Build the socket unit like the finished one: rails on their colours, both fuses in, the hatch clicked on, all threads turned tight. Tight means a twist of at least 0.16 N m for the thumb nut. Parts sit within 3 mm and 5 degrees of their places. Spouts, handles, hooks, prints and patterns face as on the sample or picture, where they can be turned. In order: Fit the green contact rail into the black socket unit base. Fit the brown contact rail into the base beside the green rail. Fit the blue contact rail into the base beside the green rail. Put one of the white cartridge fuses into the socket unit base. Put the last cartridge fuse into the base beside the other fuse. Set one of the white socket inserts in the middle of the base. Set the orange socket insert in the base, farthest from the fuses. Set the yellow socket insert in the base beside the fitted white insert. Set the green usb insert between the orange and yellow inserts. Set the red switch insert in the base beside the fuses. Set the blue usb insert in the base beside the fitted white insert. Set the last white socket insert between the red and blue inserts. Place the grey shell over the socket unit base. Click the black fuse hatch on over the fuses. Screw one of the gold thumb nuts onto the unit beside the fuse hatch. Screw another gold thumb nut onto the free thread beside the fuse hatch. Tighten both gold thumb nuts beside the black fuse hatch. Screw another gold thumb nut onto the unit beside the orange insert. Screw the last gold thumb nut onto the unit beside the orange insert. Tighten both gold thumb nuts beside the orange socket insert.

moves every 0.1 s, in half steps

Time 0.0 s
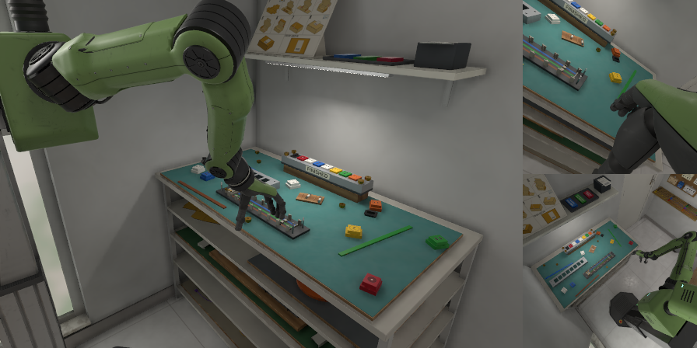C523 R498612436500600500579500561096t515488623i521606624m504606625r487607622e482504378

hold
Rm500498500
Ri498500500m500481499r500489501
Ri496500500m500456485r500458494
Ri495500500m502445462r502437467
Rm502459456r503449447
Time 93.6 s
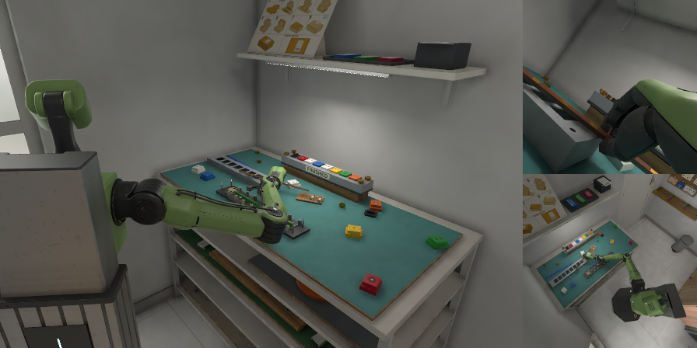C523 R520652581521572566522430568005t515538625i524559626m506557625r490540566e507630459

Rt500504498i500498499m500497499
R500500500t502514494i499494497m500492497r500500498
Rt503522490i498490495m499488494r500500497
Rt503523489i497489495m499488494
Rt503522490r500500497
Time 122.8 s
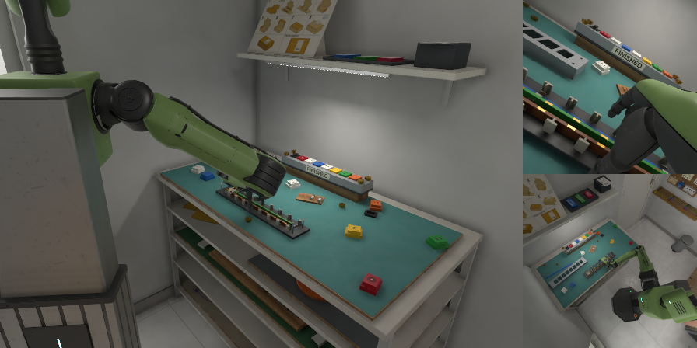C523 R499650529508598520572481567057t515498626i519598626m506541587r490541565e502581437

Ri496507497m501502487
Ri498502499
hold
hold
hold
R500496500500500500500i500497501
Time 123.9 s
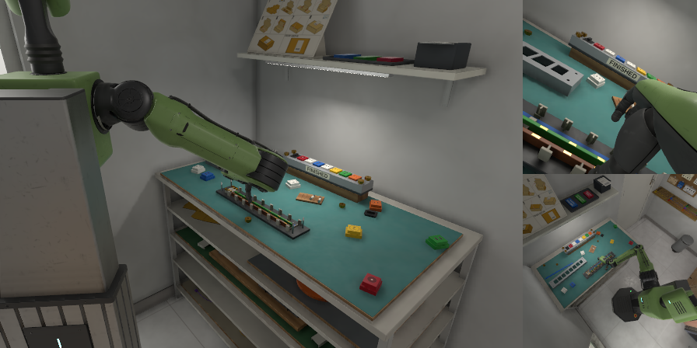C523 R500643536510596525574476563043t516504623i515581615m507543574r490541566e503579440

R511522573505524507500t500513483i501490489
R510526567502522510500i501490496
R507524552499514508500t501511490i501491499
R505512528501508504500t501510497i501494500
R503502508t501510499i500496500
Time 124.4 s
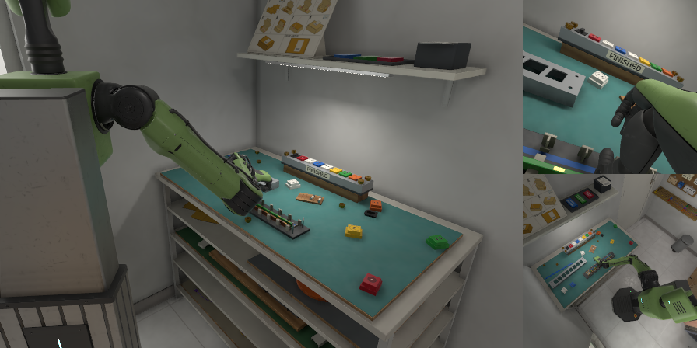C523 R501649549507597525584481551019t517522607i517568608m507543574r490541566e487601450

Rt500499499i501498499m500500499
Rt500500499i501496498m500500497r500500497
Rt500499500i500499500m499500500r500499500
R500500500500500500500m500500501r500500501
Rt501504500r500500502
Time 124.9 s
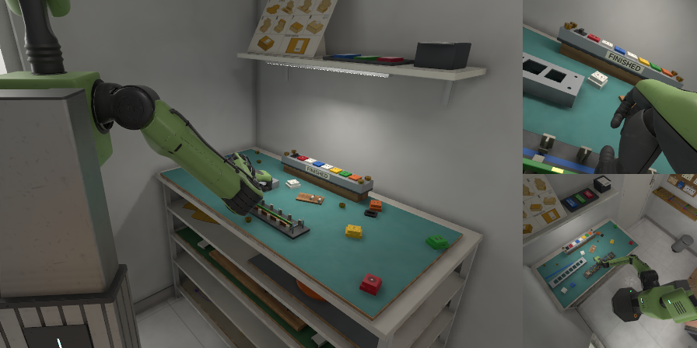C523 R502649549507596525584480551016t517523606i517566608m506543574r490540566e488601450

Rt500501500i500499500 B503500500
Rt500503499i500497499m500500499r500500499 B511500502
Rt500501500i500499500m499500500r500499500 B522500503
Rt500503499i500498499m500500499r500500499 B534500504
Rt501502500i500502500m500500501r500500501 B544500504
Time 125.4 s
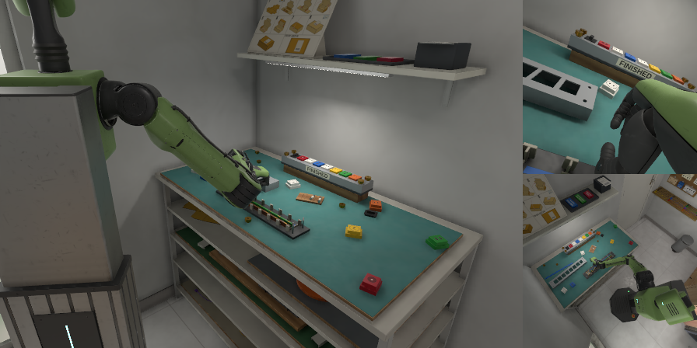C523 R499649562507596526583480553012t517527606i518564607m506543573r490540565e487601460

B552500506
Rt500500501 B559500508
B563500510
R498500502 B564500511
B564501512
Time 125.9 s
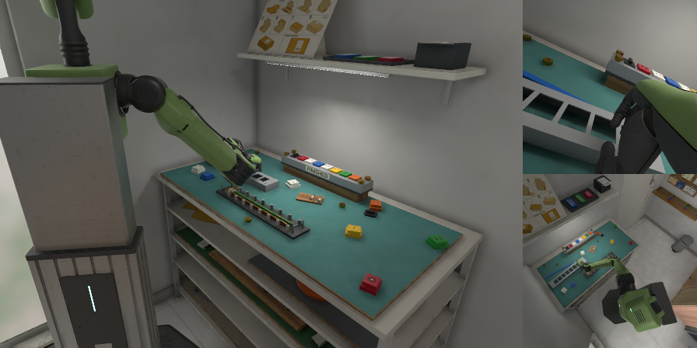C523 R491649599506597526581480556012t517528606i518566607m506543574r490540566e482601496

B561501512
B557500509
B549500507
B541500508
B530500506
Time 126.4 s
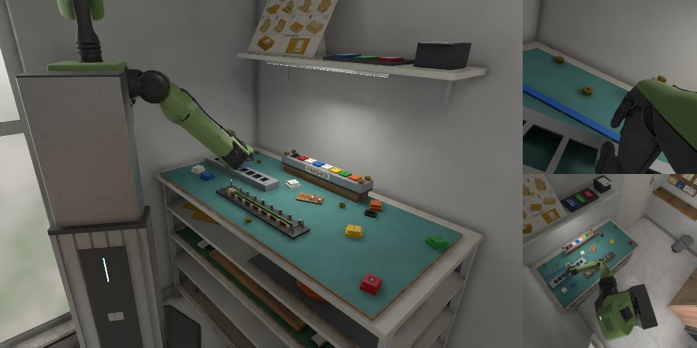C523 R482649630505597526579480558012t517528607i518566607m506543574r490540566e477601528

B519500503
hold
hold
hold
hold
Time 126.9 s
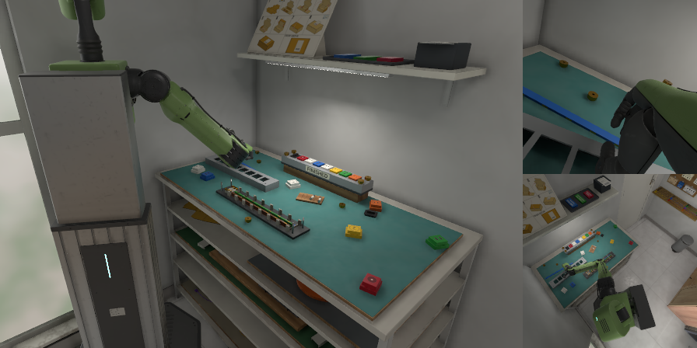C523 R482649633505596526579480558012t517528607i518566607m506543574r490540566e476601533

hold
R500492520495502497500 B500500500
R501484536489504494500
R500492557481508497500
R503506573476512504500
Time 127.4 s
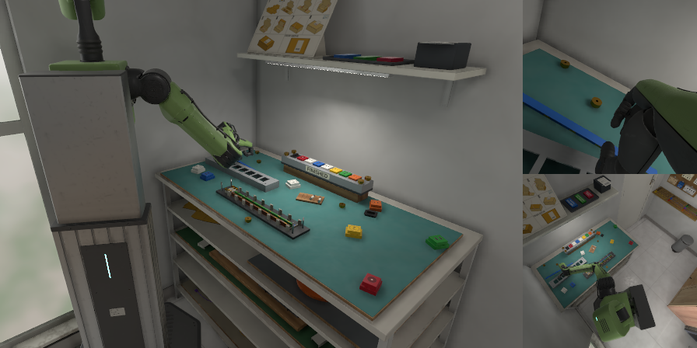C523 R482648642507599515581485557012t517528607i518566607m506543574r490540566e469605543

R502518575477508508500
R502528565479504510500
R502534542487502508500
R500532522495500507500
R501520506498500502500
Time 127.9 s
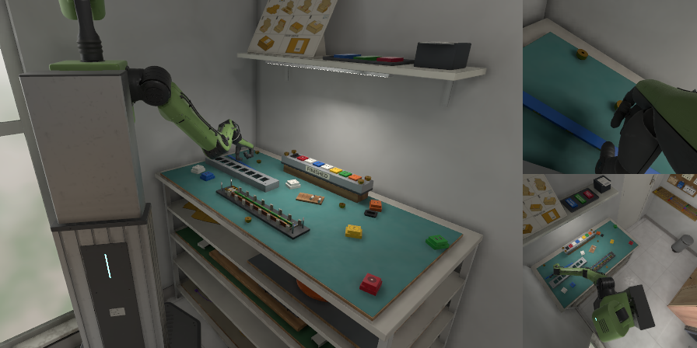C523 R481656654499600502583500556012t517528607i518566607m506543574r490540566e456605565

R502506500
R502500498500500500500
hold
R502502500
R502516498
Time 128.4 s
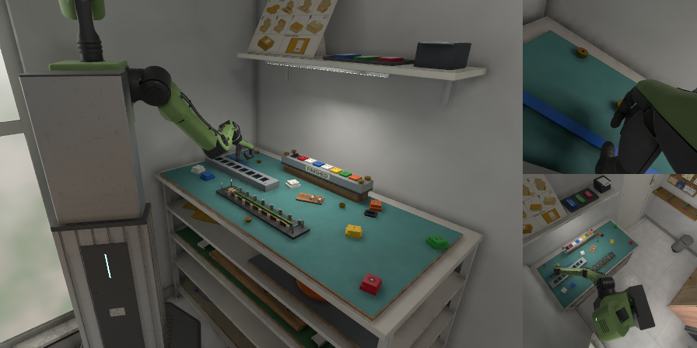C523 R482657654499600501583500556012t517528607i518566607m506543574r490540566e456605565

R503530495502500502500
R501536496505500503500
R500534498505500503500
R500520500
R500506500
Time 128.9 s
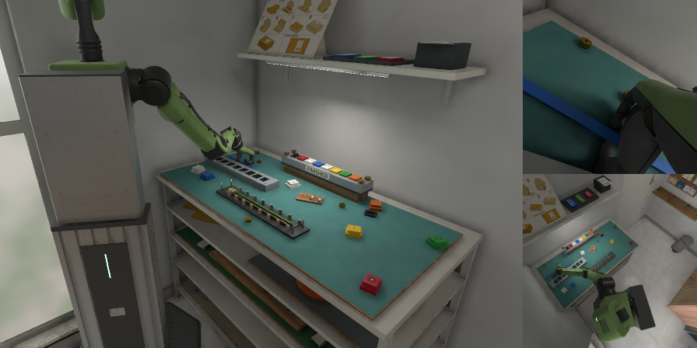C523 R482664654497600504583500556012t517528606i518566607m506543574r490540566e455606564

hold
hold
Rt500505501i500496501
hold
Rt501505500
Ri501495500
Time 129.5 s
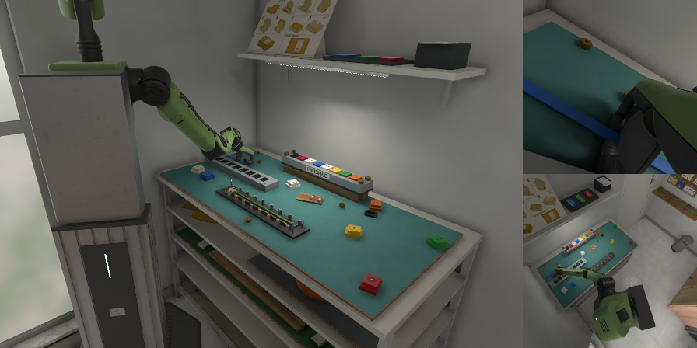C523 R482664654497600504583500556007t517531607i518564608m506543574r490540566e455606564

Ri501495500
hold
Rt500499500i499500500
Rt500501499i500497499m500500499r500500499
Rt501504497i501494497m500500497r500500497
Rt501507496i502492496
Ri501493497m500500497r500500497
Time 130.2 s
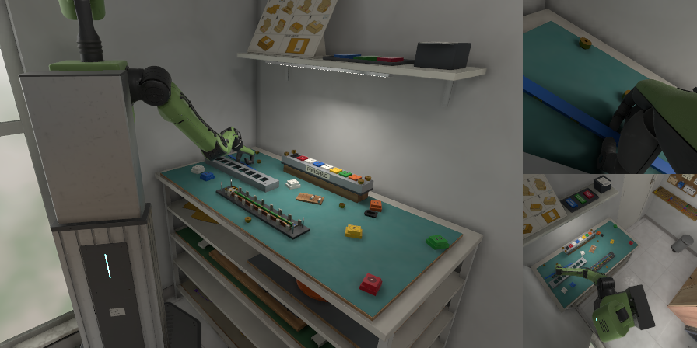C523 R482664654497600505583500556004t518533605i519560607m506543572r490540564e455606564

Rt500507497i501492497m500500497r500500497
Rm500500497r500500497
Rm500500497r500500497
Rt500507497m500500497r500501497
R498500498
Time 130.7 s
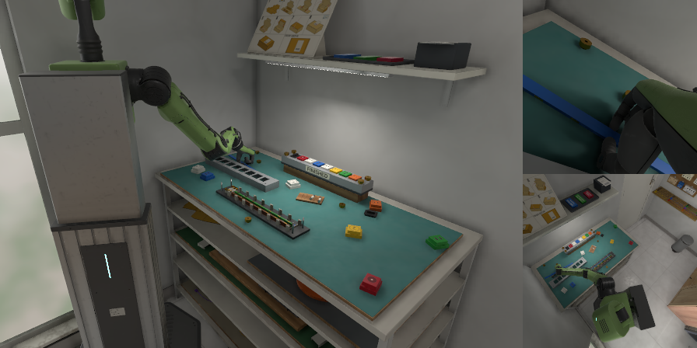C523 R482664654497600505583500556004t518533606i518560607m506543567r490541559e455606564

R498486498m500500497r500501497e500484498
R498468498e500466498
R500456500e500456500
R500462498i502491496m500501498r500501499e500460500
R500474500e500472500
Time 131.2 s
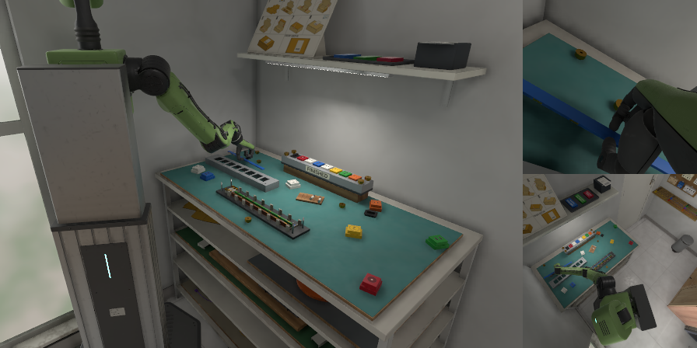C523 R482655654497600504583500556004t518533606i519560608m506544564r490542556e455598564

hold
hold
hold
hold
hold
R500490500e500492500
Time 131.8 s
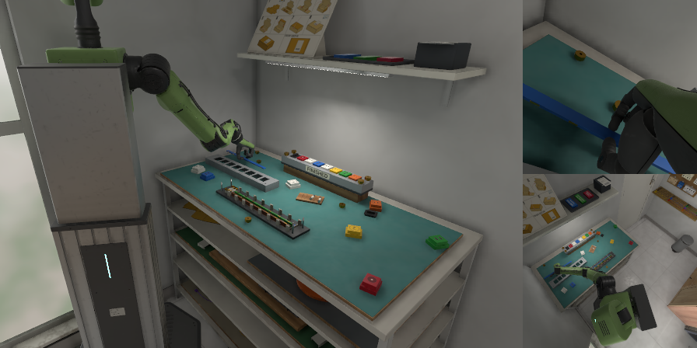C523 R482655654497600504583500556004t518533606i519560608m506544563r490542556e455597564

R500476500e500476500
R500462500e500462500
R500458498e500458498
R500464498e500462498
R500478500e500476500
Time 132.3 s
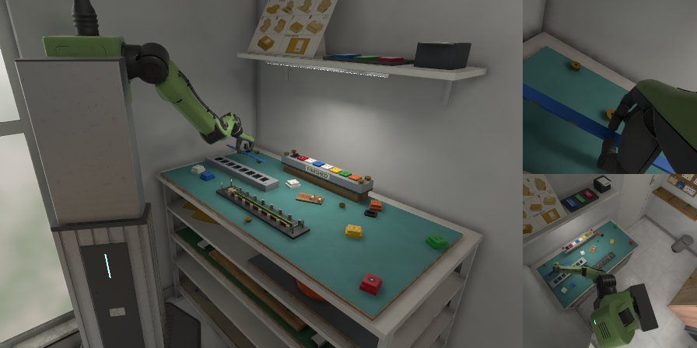C523 R482646654497600504583500556004t518533606i519560608m506544563r490542556e455588564

hold
hold
hold
hold
R507488482503500495500
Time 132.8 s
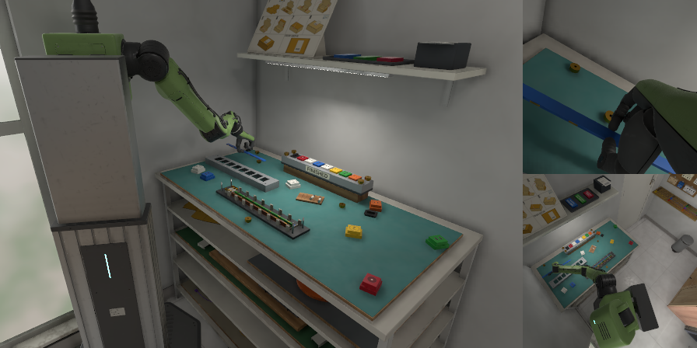C523 R482645654497600504583500556004t518533606i519560608m506544563r490542556e455587564

R515480461507502493500
R528482432512500490500
R538488410518496487500
R540494399518492489500
R541498401515488491500
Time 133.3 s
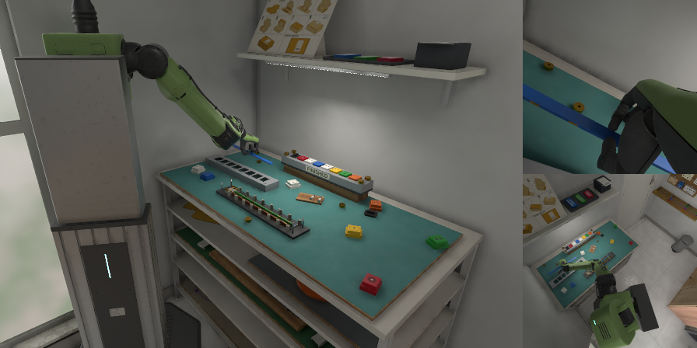C523 R491641635507598517581484556004t518533606i519560608m506544563r490542556e471586539

R541502401509484494500
R541506403504480497500
R541510403496482501500
R541512403491488504500
R541514403485496505500
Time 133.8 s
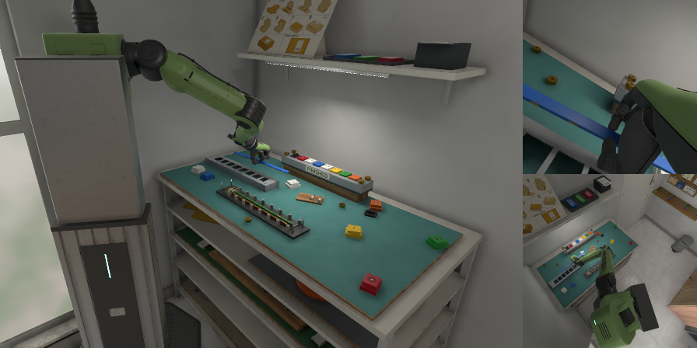C523 R503642609506598519571482568004t518533606i519560608m506544563r490542556e493559521

R541516403483502505500
R542520405481508508500
R541522411483512509500
R529520438492512510500
R514516467500512510500
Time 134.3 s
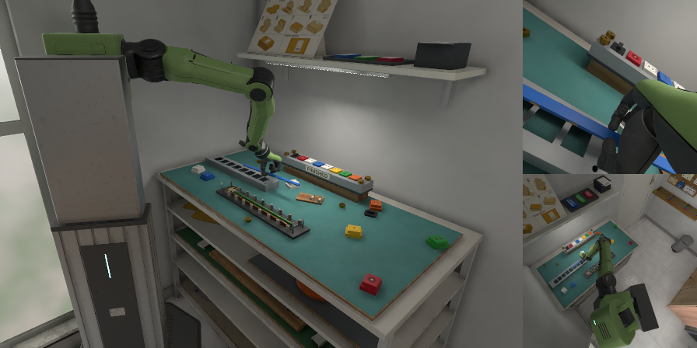C523 R513648586499600506576497564004t518533606i519560608m506544563r490542556e499540525

R505508485
R501502496500502502500
hold
hold
R502502498502504500500
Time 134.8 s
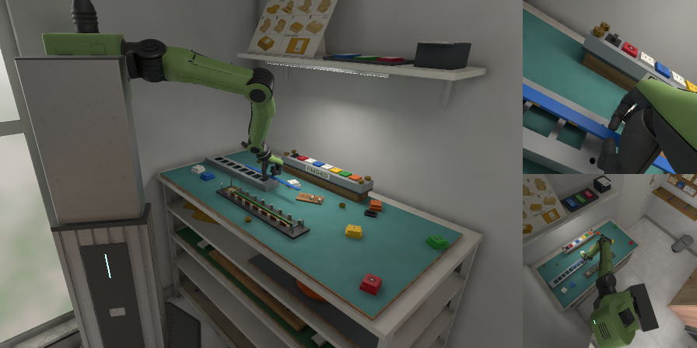C523 R513649584496600507579499562004t518533606i519560608m506544563r490542556e499541524

R502508498504506499500
R500510498
R500512498502502500500
R500512500502500500500
R500514502502498498500t501507497i501491494m500501500r500501500
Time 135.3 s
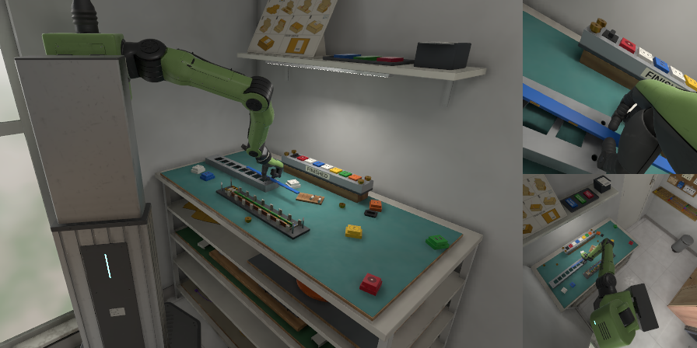C523 R513652584497599510580497559004t518533606i519560608m506544563r490542556e497547518

R500514502
R498514500500496500500
hold
hold
hold
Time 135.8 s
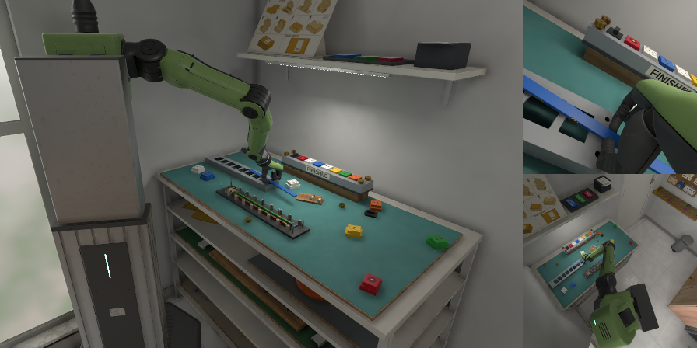C523 R513654584497599510579496561005t519533607i518559607m506545563r490543556e495552516

Rt500504498i501496498
R500500500t500501500i500499500
Rt500498500i500502500
Rt500497500i500503500
Rt500495502i499505500
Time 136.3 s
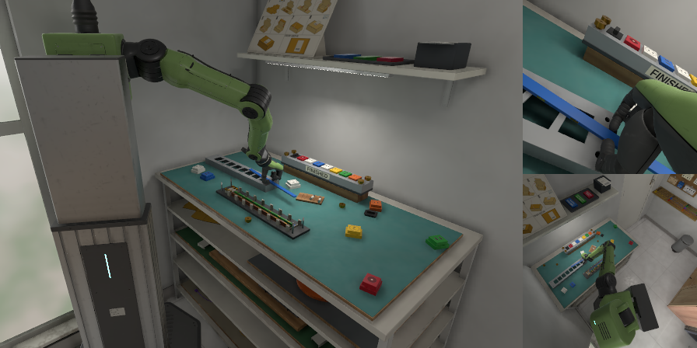C523 R513655584497599510579496561008t519531607i518561608m506545563r490543556e495552516

Rt499493500i499509500m500499505r500498504
Ri499507500m500498507r500497506
Rm500498507r500497507
Rm500500506r500499505
Rt499500500m500500504r500500504
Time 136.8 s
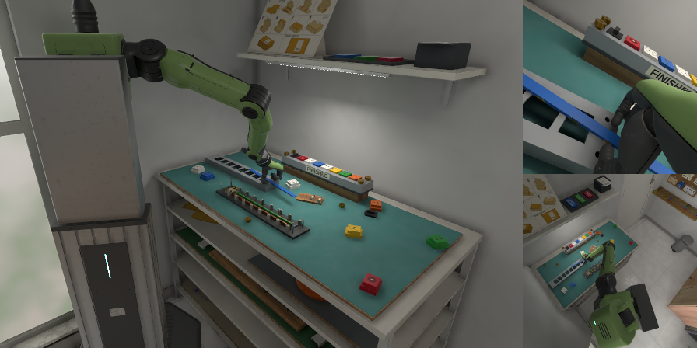C523 R513655584497599510579496561017t518524607i517569608m506543572r490540564e495552516

Rm500500503
hold
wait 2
R500486500
R500472500498502500500
R500468502496502501500
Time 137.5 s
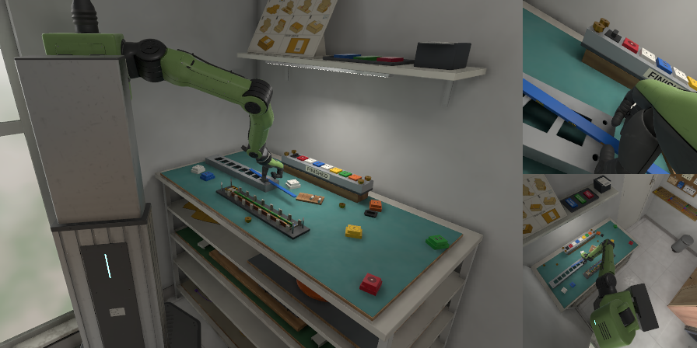C523 R514652584497600509579497561017t517524607i517569608m506543574r490540566e497547519

R498476500
R498488500498502500500
R498496498
R500498498
hold
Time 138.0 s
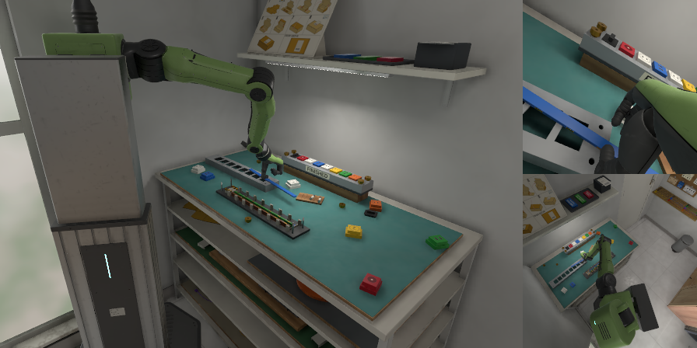C523 R513648584497600508580498560017t517524607i517569608m506543574r490540566e499540524

hold
Rt501498504i500504506m500500505
Rt501489513i500515515m499505522
Rt500476517i503528516m498527543
Rt499469512i506529509m499552544
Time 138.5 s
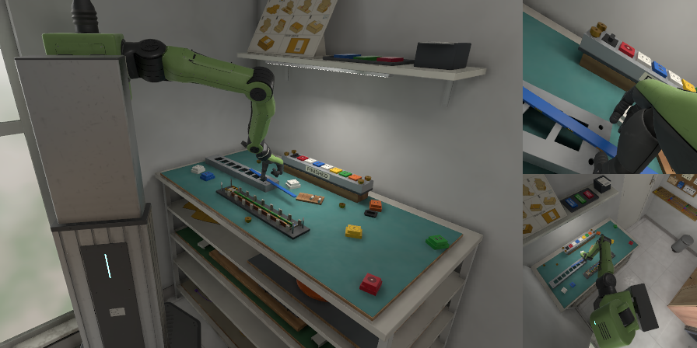C523 R513648584497600508580498560039t518513620i517586623m505548598r490540566e499540525

Rt499476504i505517502m499555527
Rt498488499i504506500m502538508
Rt498495499i502503500m502517500
hold
hold
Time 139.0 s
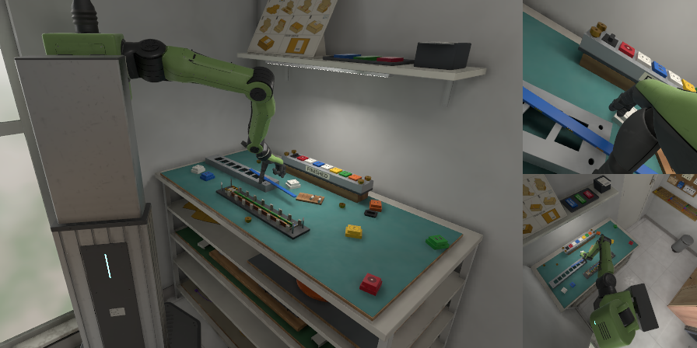C523 R513648584497600507580498560096t515489623i523605625m506605626r490540566e499540525

Rt500499500
hold
R498496500497498496500t500512502i500494501m500494500
R495488505494494491500t500512502i500488501m500488500
R490476514493492485500t500513501i500490500m500488500
R482460526495492474500t500508500m500488500
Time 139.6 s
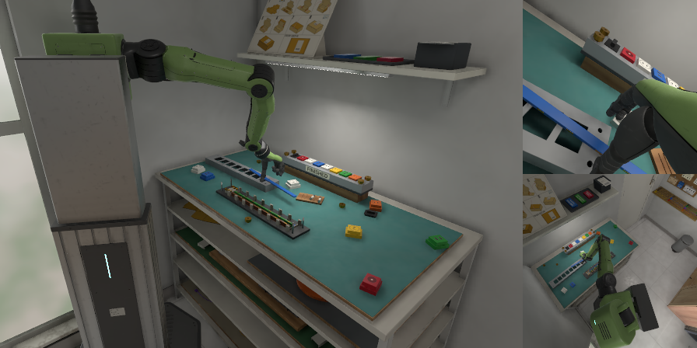C523 R513646585503600505578495563080t515499625i523592627m506595625r490540566e499537528

R472444536499496470500i500494499m500488500
R464428545507500470500i500490500m500488500
R460424550513502473500t500502498i500489500m500488500
R461422552516504479500t500508500i500490500m500488500
R461420556519504484500t500510500i500490500m500495500
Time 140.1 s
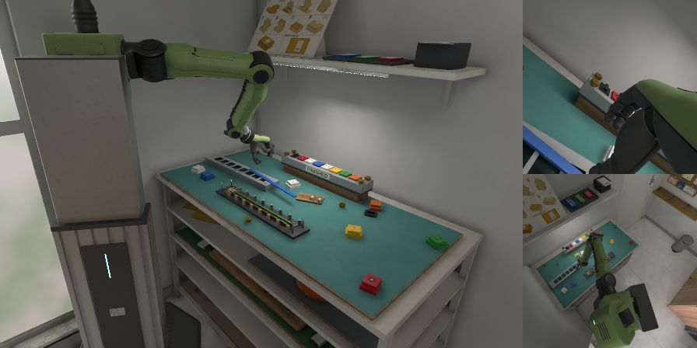C523 R504627598529595511573471562057t515507625i523580626m506577626r490540566e499529541

R461420556520502488500t500510500i500495500m500495500
R462420558519498490500t500509500i500496500m500498500
R460420560519494492500t500500499i500497499
R460422560517492493500t500505499i500495499m500496499r500500499
R460422560517490495500t500504500i500499500m500499500r500500501
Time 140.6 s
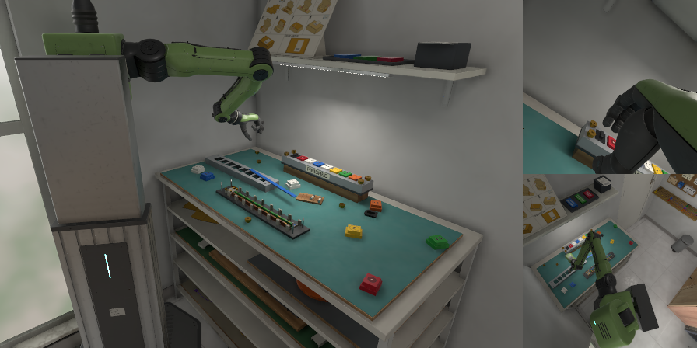C523 R494605615536589528568454557040t515517624i523571625m506572625r490540566e498526546

R462422558517488495500t500506500i500498500m500498499r500500499
R462422558517486495500t500501500i500502500m500502500r500500501
R460424560515484495500t500501500
R460424560515482495500
R460422560515482495500
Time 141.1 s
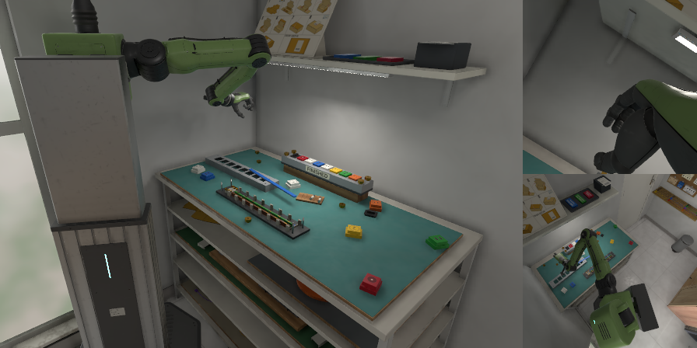C523 R484584631535582546558443558036t515521624i523572625m506572625r490540566e495515554

R460422560513480494500
R460424560512480490500
R460428560512480488500
R459436556508482486500
R467452545503484485500
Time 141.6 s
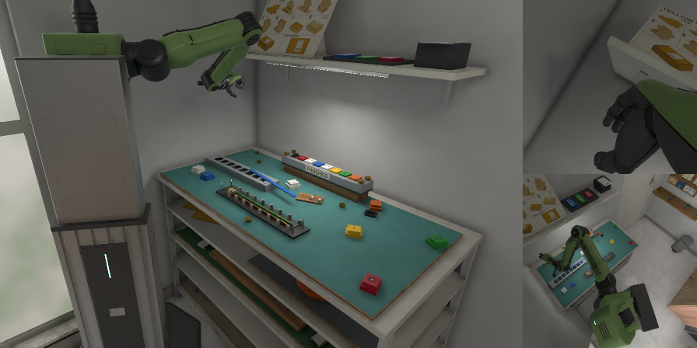C523 R473564648533573560541432560036t515522624i523572625m506572625r490540566e487497564

R477470531502490487500
R490486514
hold
R500500500500500500500
hold
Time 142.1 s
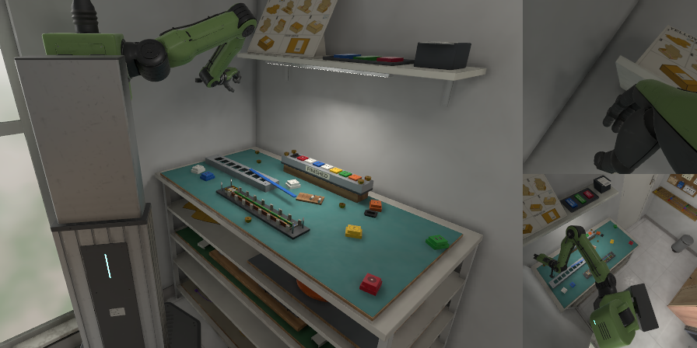C523 R471560652534570562534429561036t515522624i523572625m506572625r490540566e482493568

B498500497
B492500487
B482500470
R505496493 B472501454
R506494487 B465502441
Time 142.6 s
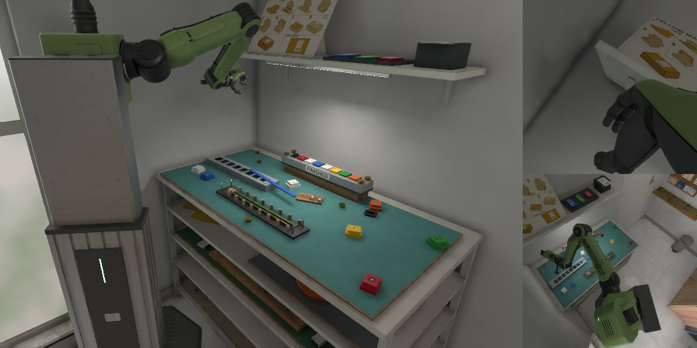C523 R483561638539571559539429559036t515522624i523572625m506572625r490540566e488493552

R504494487 B461502435
B460502435
R494498503500500500500 B463502439
B468502447
B476501461
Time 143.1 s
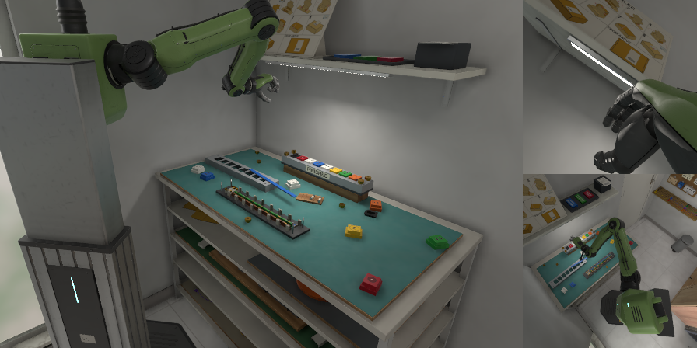C523 R514560587552570549552429548036t515522624i523572625m506572625r490540566e499493504

R499502504 B486501478
hold
R498504513
hold
R500502500500500500500
